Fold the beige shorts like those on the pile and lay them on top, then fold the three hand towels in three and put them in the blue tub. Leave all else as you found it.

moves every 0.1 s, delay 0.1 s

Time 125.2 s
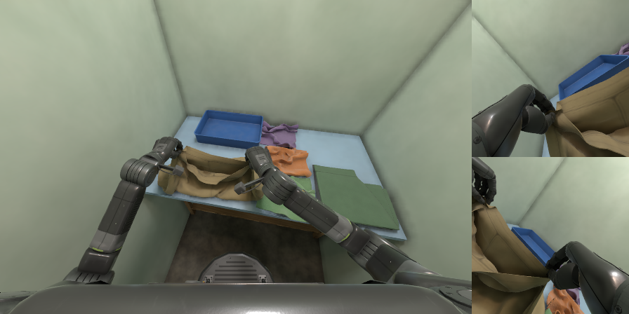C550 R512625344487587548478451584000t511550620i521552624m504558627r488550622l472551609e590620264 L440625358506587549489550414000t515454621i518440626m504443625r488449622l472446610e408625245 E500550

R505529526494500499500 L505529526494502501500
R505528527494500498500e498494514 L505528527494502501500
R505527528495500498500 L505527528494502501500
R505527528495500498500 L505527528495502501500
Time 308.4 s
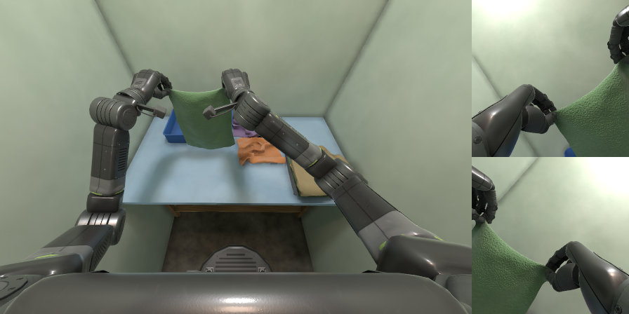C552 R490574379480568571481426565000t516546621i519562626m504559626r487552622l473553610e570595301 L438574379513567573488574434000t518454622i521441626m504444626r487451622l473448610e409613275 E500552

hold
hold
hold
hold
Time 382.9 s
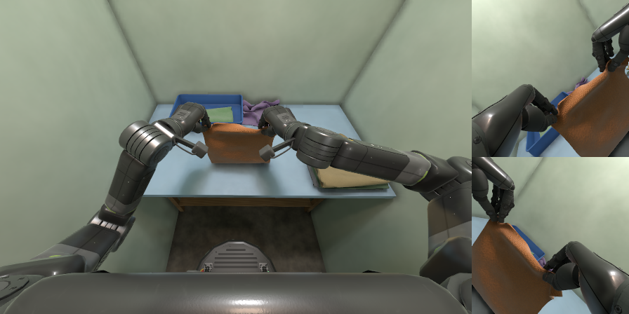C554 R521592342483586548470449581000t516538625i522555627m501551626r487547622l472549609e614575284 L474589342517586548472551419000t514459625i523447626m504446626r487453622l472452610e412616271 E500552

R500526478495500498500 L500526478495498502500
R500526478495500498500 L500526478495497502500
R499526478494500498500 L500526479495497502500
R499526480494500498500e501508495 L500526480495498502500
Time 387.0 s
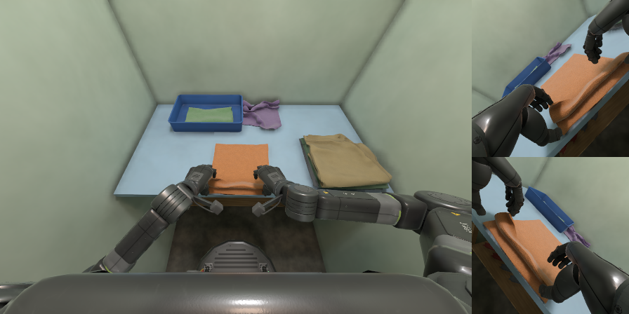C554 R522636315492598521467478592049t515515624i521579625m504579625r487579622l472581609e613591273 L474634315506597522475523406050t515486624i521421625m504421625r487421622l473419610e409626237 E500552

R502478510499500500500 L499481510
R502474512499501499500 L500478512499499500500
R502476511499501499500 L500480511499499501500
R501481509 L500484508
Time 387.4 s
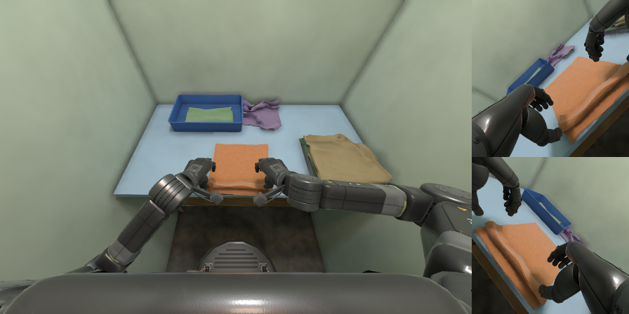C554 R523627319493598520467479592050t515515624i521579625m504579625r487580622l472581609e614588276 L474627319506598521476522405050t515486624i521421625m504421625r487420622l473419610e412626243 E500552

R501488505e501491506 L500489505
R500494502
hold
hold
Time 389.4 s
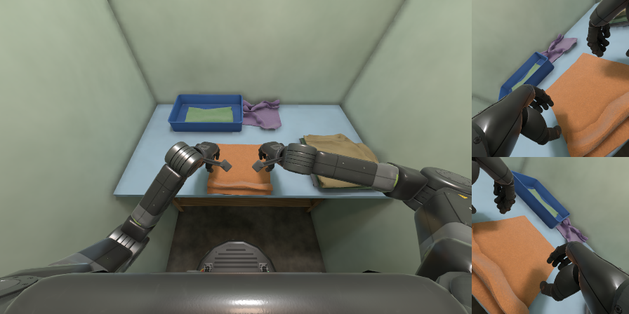C554 R528628335498600506475493596040t515521624i521575625m504576625r487575622l472577609e610583283 L477628334501600507478507403041t515480624i521425625m504424625r487425622l473422609e422624263 E500552

R502522514496502499500t500507499i500497500m500499500r500499500e493503506 L501522515496500501500t499502500i500501500m500501500l500501500
R502523511497501499500t500499500i501500500 L501523512497500501500t500498500i500501500m500501500l500501500
R500519507498501499500t500503500i500497500m500498500 L500519508498500500500t500494499i500503500m500501500r500501500
R501514504498500499500t500496501i500500501 L500514505t500501500i500499500m500499500
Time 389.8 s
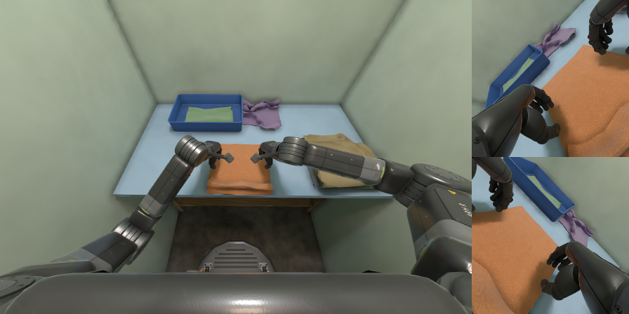C554 R529637341500600500477500597033t515525623i521572625m504574625r487573622l472575609e607584285 L477637341500600500478500402036t515478624i521427625m504426625r487426622l473424609e424623266 E500552

R499507501 L499507501499500500500t500495500i500502500m500502500
R500503500500500500500i500501500m500499500 Lt500504501i500499500
L500499499
R500499499
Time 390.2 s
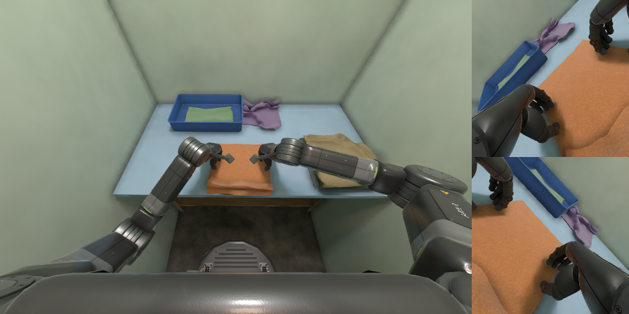C554 R529641342501600498477503597036t515522624i521572626m504573625r487573622l472575609e606585286 L477641342500600498478498403032t515475624i521429625m504427625r487427622l473425609e425624265 E500552

hold
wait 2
R499498498 L499498499
hold
R500498499
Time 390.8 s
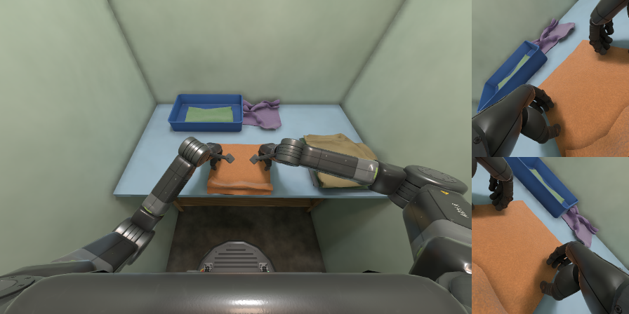C554 R529641342501600498477502597036t515522624i521573625m504572625r487573622l472575609e606585286 L478641342500600498478498403035t515478624i521428625m504428625r487427622l473425609e425624265 E500552

L500499499
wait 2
R499500499 L500500499
R499502499 L499503499
R499504499 L499505499
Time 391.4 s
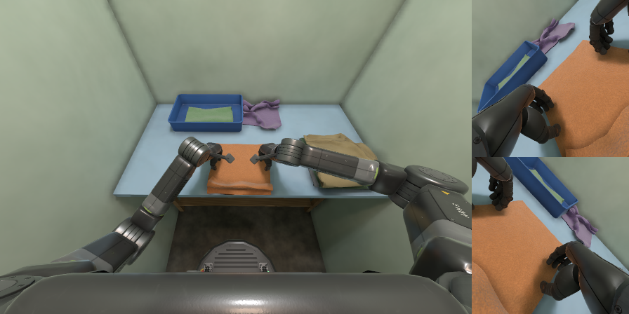C554 R529641342501600498477502597036t515522624i521573625m504572625r487573622l472575609e606585286 L478641342500600498478498403036t515478624i521428625m504428625r487427622l473425609e425624266 E500552

R499505500 L499506499
R499505500 L500505499501500500500
R499506499 L500505499
R499505499 L499505499
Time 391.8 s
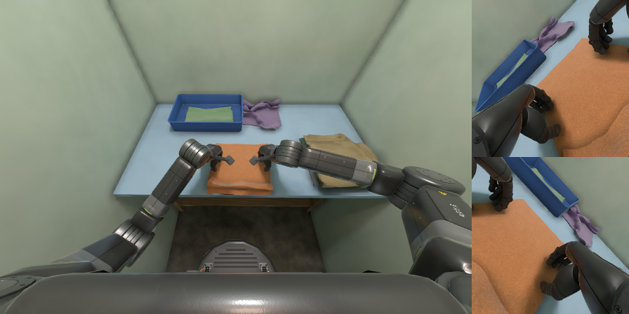C554 R529643342501600498477502597036t515522624i521573625m504572625r487573622l472575609e606586285 L478643342500600498478498403036t515478624i521428625m504428625r487427622l473425609e425624264 E500552

R499505499 L499506499
R500505500 L499506499
R500499499 L499499499i500500501m500499501
hold
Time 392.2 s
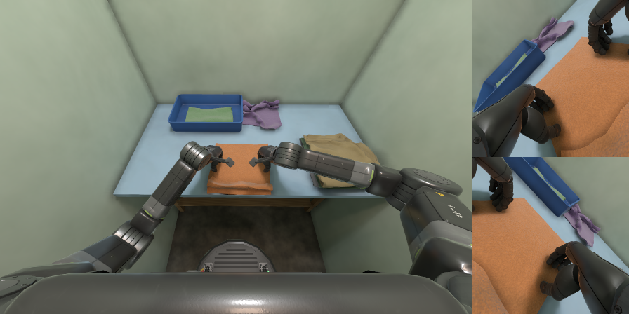C554 R529645342500600498477502597036t515521624i521572625m504572625r487573622l472575609e606587286 L478645343500600499478499402035t515479624i521428625m504428625r487427622l473425609e424625264 E500552

Li501500501
hold
Rm500501501
hold
Rt500502500i500498500m500499501r500498500l500498500 Lt500499500i500502500m500501500r500502500
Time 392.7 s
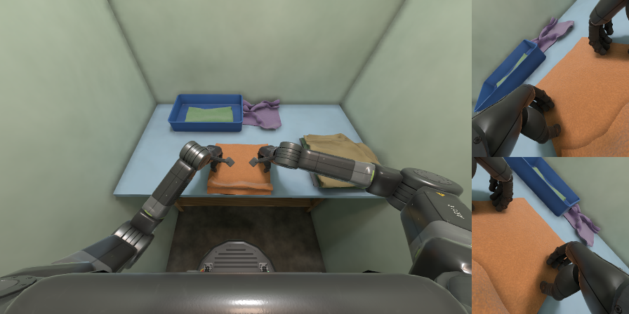C554 R529644342501600498477502597036t515521624i521572625m504572625r487573622l472575609e606587285 L478644342500600499478499402036t515479624i521428626m504428625r487427622l473425609e424624264 E500552

R500500500t500505500m500499500r500494500l500494500 L500501500t500496500i500504500r500506500l500506500
R500501500t501512498i500494499m500497499r500494500l500494500 Lt500491498i500506498m500503499r500507500l500508500
R500502500t501516496i500492498m500495498r500495500l501494500 L499502499t501486497i500508498m500504499r500506500
R500502499t501511497i500493499m500496499r500496500 L499502499t501490498r500504500l500504500
R499502499t500502500i500497500l500497500 Lt500497500i500503500
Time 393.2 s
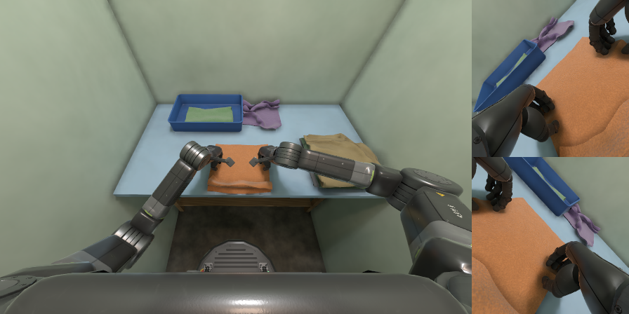C554 R529645342500600498477502597018t516534622i521566624m504568624r487567622l472568609e606587285 L478644342500600499478499402021t516469622i521434624m504431624r487434622l473432609e425624264 E500552

Rt499496502i500500501r500497500l500498500 Lt499502501r500502500l500502500
R500502499500500500500t499495502m500500501l500498500 L499502499t499503501i500500501m500501501r500502500l500502500
Rm500500501r500498500l500498500 Lt499503501l500503500
Rt500497501m500499501r500498500l500497500 Lr500502500
R500503499r500498500 Lm500501500l500502500
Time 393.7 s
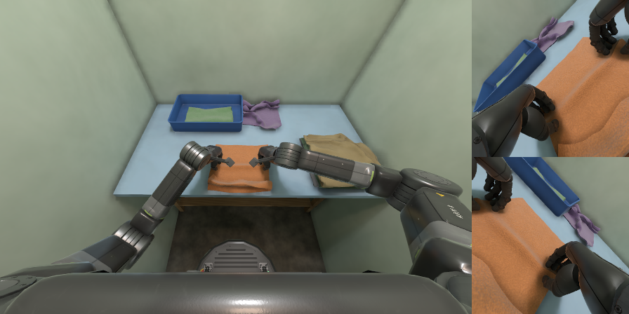C554 R529645342500600499477501597018t516533623i521565625m504566624r487563622l473565609e606587285 L478644343500600499478499402020t515469623i521435625m504433625r487437622l473435609e424625264 E500552

Rt500497501r500499500l500499500 Lt500501500r500501500l499500500
Rr500503500l500504500 Lr500497500l500497500
Rt500501500r500499500l500500499 Lt500499500m500499500r500499500l500500499
Rt500505499i500498500m500499500r500499500l500499500 Lt500494499i499503499m500501500r500501500l500501500
Rt500506499 Lt501489498i499506499m500502500r500502500
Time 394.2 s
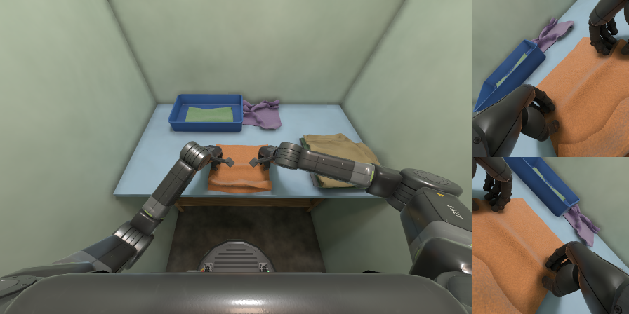C554 R529645342500600499477501597019t515532624i521564625m504566625r487563622l472566609e606587285 L478644343500600499478499402021t515471624i521435625m504433625r487437622l473435609e424625264 E500552

Rt500506499i500497500 Lt501486496i499508498m500504499
Rt501511496i500494498m500497499r500499500l500499500 L499503500t502479492i500512496m500506498r500501500l500501500
Rt502516494i499491497m500495499l500499500 Lt502480491i500513496m500507498r500502500l500502500
Rt502522490i499487495m500493498r500498500l500498500 Lt502479490i500514495m500507498
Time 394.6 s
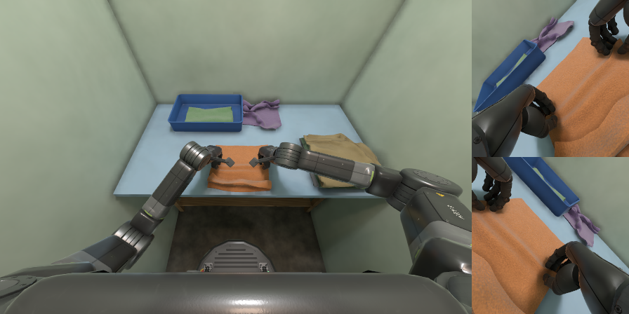C554 R529645342500600499477501597010t516538622i521562625m504564624r487561622l472563609e606587285 L478645343500600499478499403007t517460621i521440624m504436624r487439622l472437609e424625264 E500552

Rt502520491i499488496 L499502499
R500503499t503520490i499487496m500494498 Lt502481491i499515495m500504499r500502500l500502500
Rt503520490r500499500l500499500 Lt501481491i498516494m500504499r500502500l500502500
Rt503521489i500486495m500493498r500498500l500499500 Li498517494r500502500l500502500
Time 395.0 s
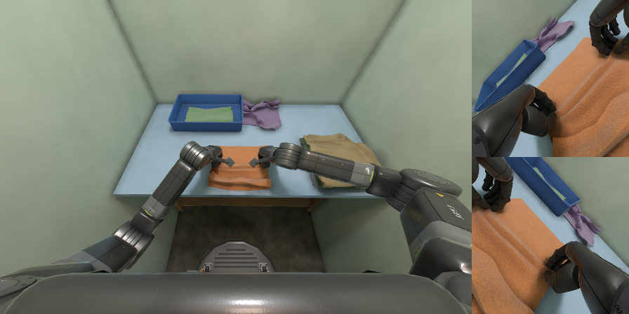C554 R529645342500600499477501597002t516543621i521560624m504561623r487559622l472561609e606587285 L478645343500600499478499402000t517455620i522440624m504442622r487441622l472439609e425625264 E500552

R501503499i500485495l500498500 Lt502481491m501504499r500502500l500502500
Rt503522489 Li500518494r500502500l500502500
Rm501493498r500499500 Lt502480490i500519493m501505499r500502500l500502500
Rr500498500l500499500 Lr500502500l500502500
Ri499485495m501492498 L499502500i498519493
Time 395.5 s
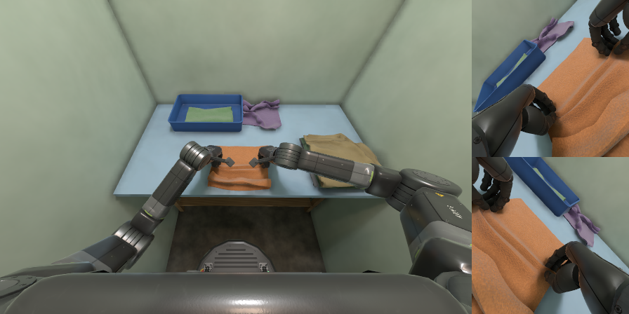C554 R529645342500600499477501597002t516543621i521559624m504560624r487558622l472559609e606588285 L478644343500600499478499402000t517453620i522440625m505442623r487444622l472442609e425625264 E500552

Rt503523488i499484494 Lt502480490m500506498r500502500l500502500
Rl500499500 L499503499i497519493
Rt503524488r500499500 Li498520492m500507497
Lt502482490r500501500l500501500
Ri499484494m500492497 L498503500m500507497r500501500l500501500
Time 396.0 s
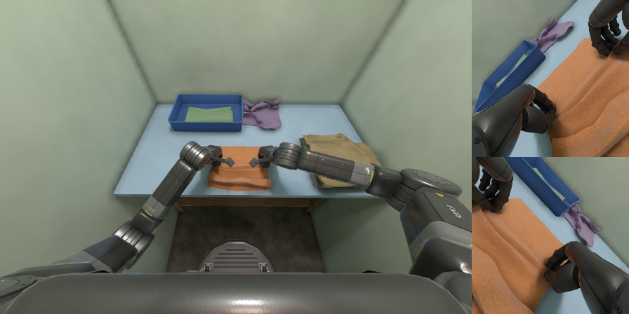C554 R529645342500600499477501597002t516543621i521559624m505560624r487556622l472558609e606587285 L478644343500600499478499403000t517449619i521441626m504443624r487446622l472444609e425625264 E500552

Lr500502500l500502500
Lm500503499
Rr500499500l500499500 Lt503486492
Ri499483494 Lt503487493
L499500500t502493497i497512496m500501500
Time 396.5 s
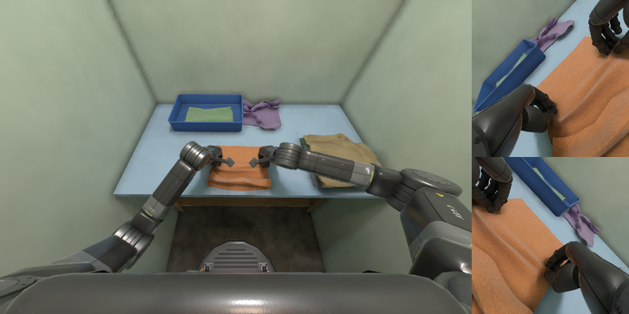C554 R529645342500600499477501597002t516543622i521559625m504559624r487556622l472557609e606587285 L478645343500600499478499402000t515446618i523446624m504447622r487448622l472446609e425625264 E500552

Rt503525488 L500497499t502496499i497510497m500500501
Rt503525487m500492497 L500494499t501499500i498508497m500499501r500499500l500499500
Ri499483493r500499499 L500491499499500501500t501507503i498504498m500498501r500497500l500497500
Rt503526487m500491497l501499500 L499491500t500518505i499496500m500493502r500492500l500495500
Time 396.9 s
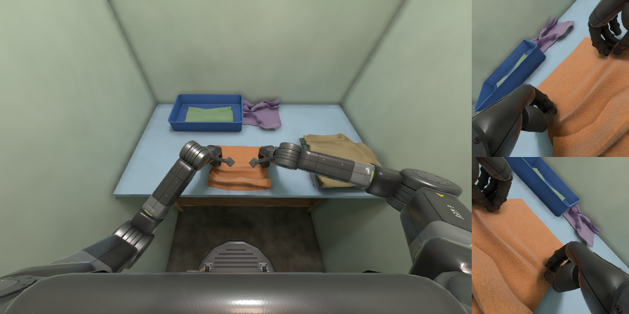C554 R529645342500600499477501597001t516543622i521559625m504559624r487556622l472557609e606587285 L478643342500600499478499402000t515447619i523444625m504447623r487448622l472446609e425624264 E500552

L500492500t500516505i499499500m500496502r500495500l500495500
Rr500499500 L500494499t500519505i500494500m500491502r500492500l500491500
Ri500482493 L500494498t500506502i500498500m500498501r500498500l500496500
L500495498t500508501i500493500m500493500r500493500l500493500
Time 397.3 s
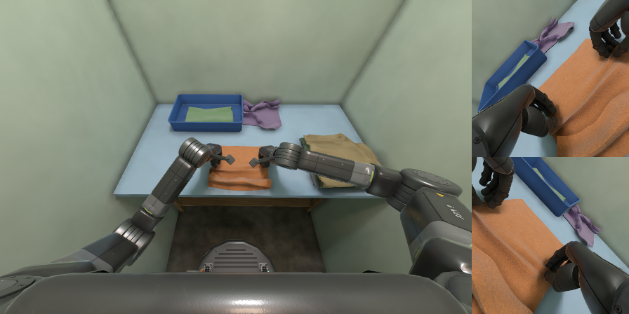C554 R529645342500600499477501597001t515543622i520559625m504559625r487555621l473556609e606587285 L478641342499600498478498403010t515465624i522441625m504440625r487440622l473438609e425624265 E500552

L500496499499499500500t500501500i499499500m501500500r500499500l500499500
L500496498t500506500i500494500m500495500r500494500l500494500
L499497498t500501500i500499500m500499500r500499500l500500499
L499497498t500506500i500494500m500494500r500494500l500494500
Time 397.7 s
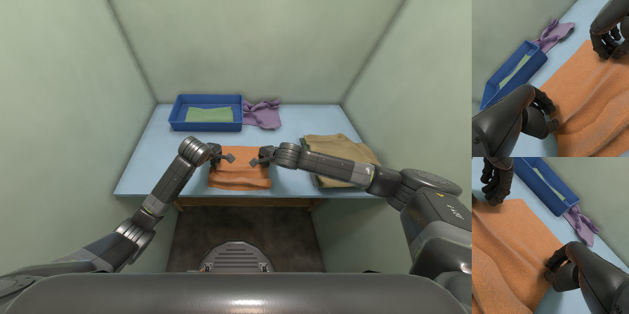C554 R529645342500600499477501597001t516543622i520559625m504559625r487554622l473556609e606587285 L478639341499600497479497402019t515470625i521436625m504436626r487436622l473433610e425624266 E500552

L499498498t500501500i500499500m500499500r500499500l500499500
L499498498499499500500t500506500i500495500m500494500r500494500l500494500
L499499498t500501500i500499500m500499500r500499500l500499500
L500499498t500506500i500495500m500494500r500494500l500494500
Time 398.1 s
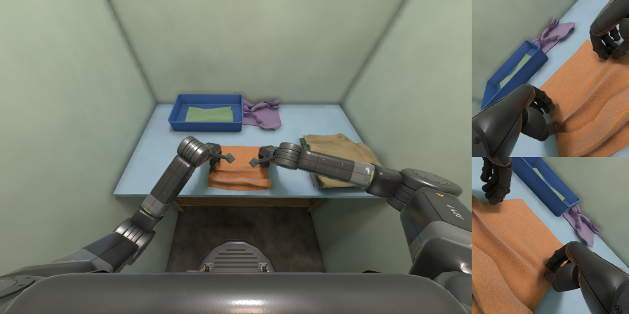C554 R529645342500600499477501597001t516543622i520559625m504559625r487554622l473556609e606587285 L477639340499600496480496402027t515474625i521432625m504432625r487431622l473430609e425624266 E500552

Lt500506500i500494500m500495500r500495500l500494500
L500499499m500495500r500495500
hold
hold
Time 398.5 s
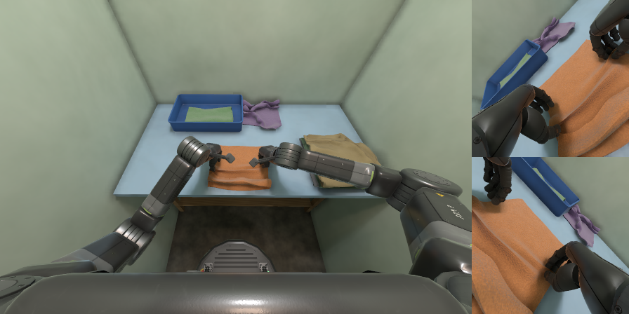C554 R529645342500600499477501597001t516543622i520559625m504559625r487554622l473556609e606587285 L477638340499600496480496402039t515480625i521426625m504426626r487426622l473423609e425624266 E500552

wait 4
L500500500
hold
hold
hold
L499504500497500501500t500501500m500499500r500499500l500499500
L498508500495500501500
L498510500494500501500
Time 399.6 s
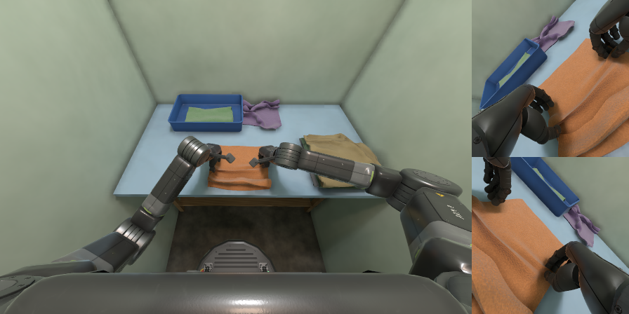C554 R529645342500600499477501597001t516543622i520559625m504559625r487554622l473556609e606587285 L477640340498600494480494402040t515481625i521426625m504426626r487425622l473423609e425624266 E500552

L499509500495500501500
L499506501
L500504501t501497500i500503500m500503500r500503500l500503500
L500502502t501495500i500502500m500502500r500506500l500507500
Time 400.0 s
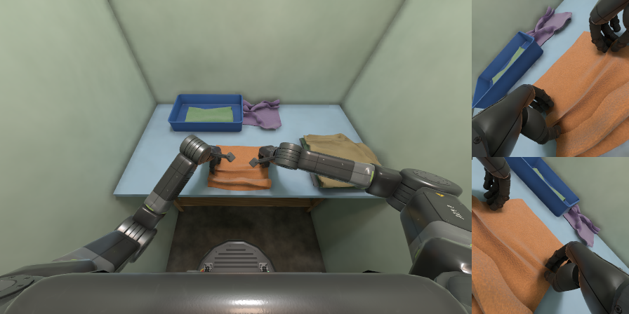C554 R529645342500600499477501597001t516543622i520559625m504559625r487554622l473556609e606587285 L477643340497599488480488403041t514481625i521426625m504425626r487425622l473422609e426623267 E500552

L500501502t500497500m500503500r500503500l500502500
L500501503501500500500t500497500i500501500r500505500l500505500
L501501503t501485497i499508499m500505499r500505500l500504500
L501501502503500500500t502473492i499515497m500508498l500505500
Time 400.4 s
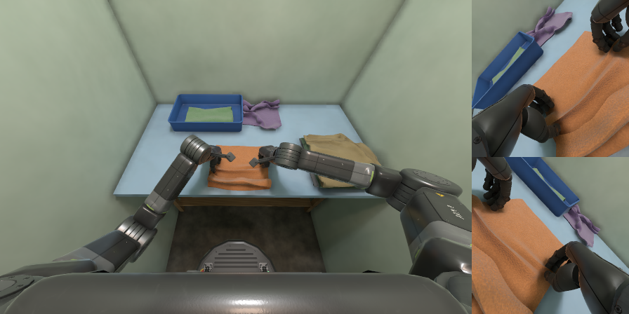C554 R529645342500600499477501597001t516543622i520559625m504559625r487554622l473556609e606587285 L477644341497599489480489403034t515477625i521428625m504429625r487430622l473428609e426623267 E500552

L500501502504500499500t503468488i499518495m500510497r500504500l500504500
L500501501506500499500t503476489i500515495m500509497r500504500l500505500
L500501501507500498500t502485493m500507498r500505500l500505500
Lt501489496i500511497m500505499l500504500
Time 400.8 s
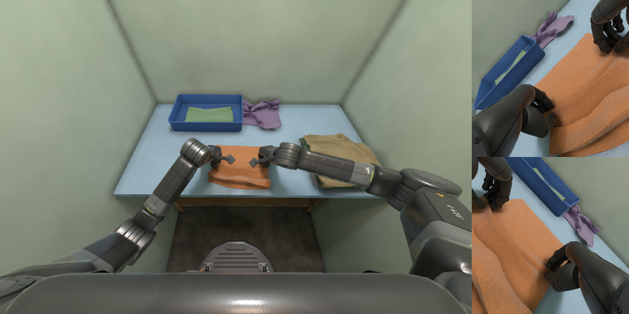C554 R529645342500600499477501597001t516543622i520559625m504559625r487554622l473556609e606587285 L477644342498600495479495402003t517456619i521438624m504437623r487436622l473434609e426624265 E500552

Lt500491497i500510498r500503500l500503500
Lt500493498m500504500r500503500l500503500
Lt499497499i500508498m500503500r500503500l500503500
Lt499500501i499506499r500503500l500503500
Lt499503502i499504499m500502500
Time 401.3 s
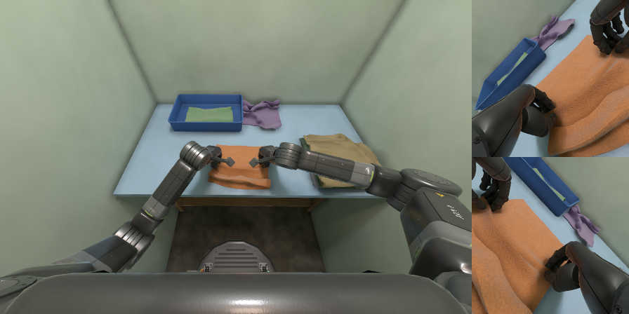C554 R529645342500600499477501597001t516543622i520559625m504559625r487554622l473556609e606587285 L477644342499600498479498402003t517456620i521438625m504439624r487441622l473438609e425625264 E500552

L499500499501500500500t499503502m500501500
L499501498503500499500t499506502i500499500m500498501r500496500l500497500
L500501497504500499500t499512502i501494501m500494501r500491500l500492500
L500501497504499499500t499514502i501491501m500492501l500489500
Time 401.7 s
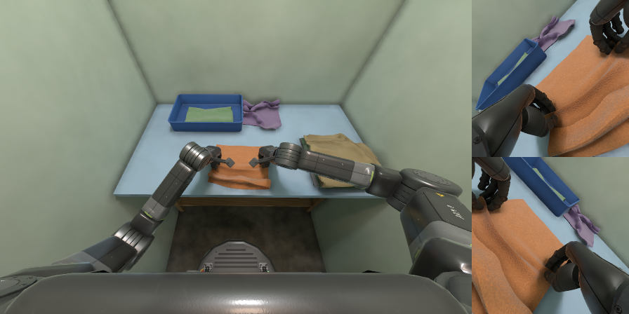C554 R529645342500600499477501597001t516543622i520559625m504559625r487554622l473556609e606587285 L477644342500600500479500402006t516461622i520440624m504439625r487442622l473440609e424625262 E500552

L500501498m500495501r500494500l500493500
L499501498501500500500t499513501i500490500m501492500r500493500l500493500
L499501498t499510501i500494500m501495500r500496500l500497500
Lt499513500i500491500m501491499r500493500l500494500
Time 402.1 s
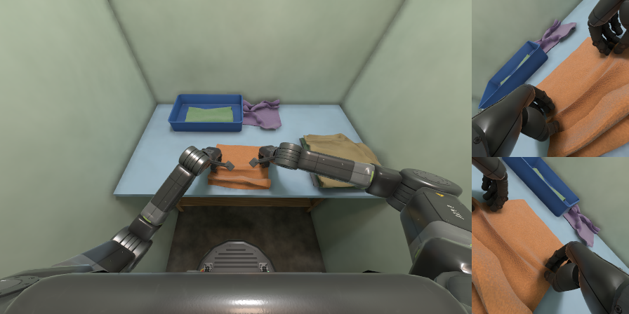C554 R529645343500600499477501597001t516543622i520559625m504559625r487554622l473556609e606587285 L477644341501600504480504402026t515473624i521431625m504432626r487432622l473430609e424626260 E500552

Lt500509500i500497500r500497500l500497500
L499501499t500512500i500496500m500493500r500494500l500494500
L499501498501500500500t501510500i500497500m499497501r500495500l500495500
Lt501511499i500496500m499497500r500494500l500494500
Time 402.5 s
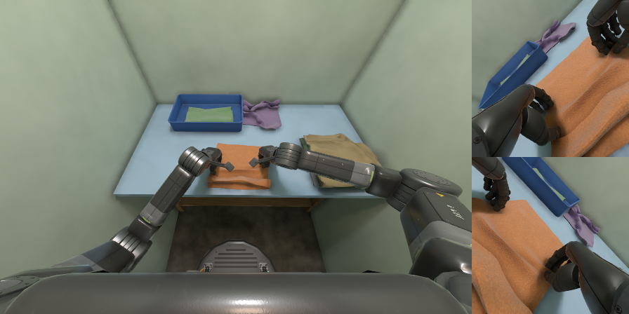C554 R529645342500600499477501597001t516543622i520559625m504559625r487554622l473556609e606587285 L477644340501600504480504402045t514483624i521425625m505423625r487426622l473424609e424626260 E500552

Lt501510499i500495500m500496500r500493500l500494500
L499501499t501509500i500496500m500496500l500495500
Lt500506500i500497500
Rr500499500 Lt500503501i500501500m500501500r500501500l500501500
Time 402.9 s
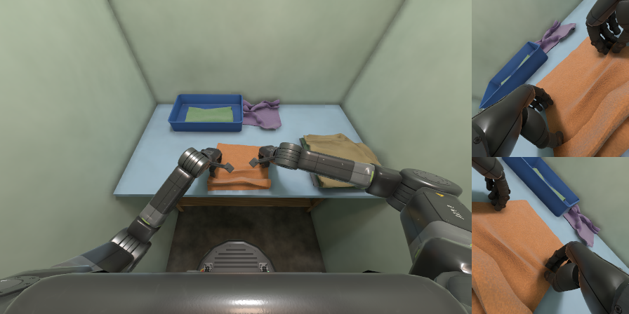C554 R529645342500600499477501597001t516543622i520559625m504559625r487554622l473556609e606587285 L477644340501600505480505402059t515493623i521419625m504419625r487418622l473416609e423626259 E500552

Lt500493501i500504500m500502500r500507500l500507500
Lt500487501i499507500m500503500
Lt500484499i499507499m500504499
Lr500503500l500503500
